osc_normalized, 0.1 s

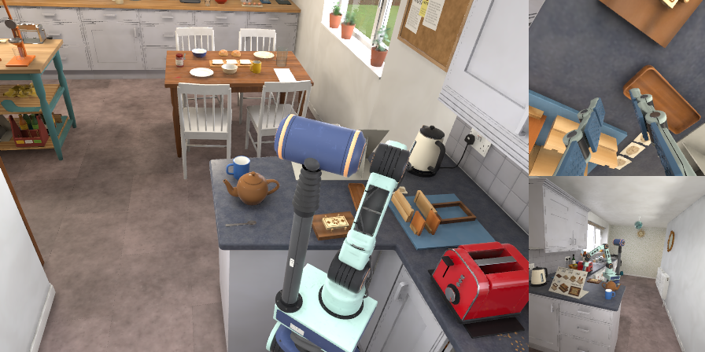R 524 72 1023, 26 6 -96, -9 100 4, 38. Base. Camera -787 -167 2020, 69 42 -59, 56 -82 7

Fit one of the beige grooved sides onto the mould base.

[0.133, -0.109, 0.028, -0.010, -0.024, 0.189, 0.45, 0.000, 0.000, 0.000]
